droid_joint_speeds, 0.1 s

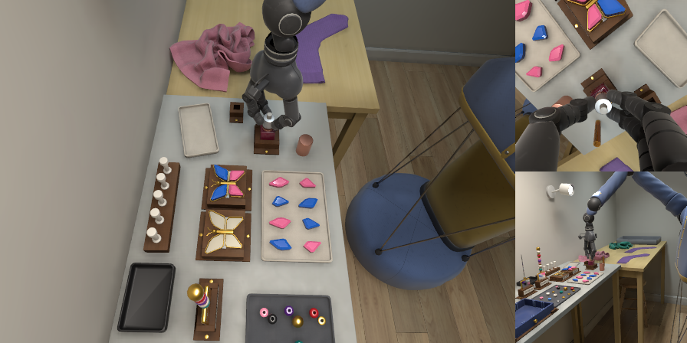R joints 135 17 -142 110 -43 28 -134, 732 -105 89, 0 0 -100, 63 -77 0, 15, tips 0 -19 176, 15 18 177, -15 19 177. Torso joints 543. Camera 873 327 637, -14 -47 -87, -98 18 6

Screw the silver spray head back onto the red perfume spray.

[-0.26, 0.26, 0.44, -0.04, -0.54, -0.12, 0.55, 1.00, 0.000, 0.000, 0.000, 0.000, 0.000, 0.000, 0.000, 0.000, 0.000, 0.005]
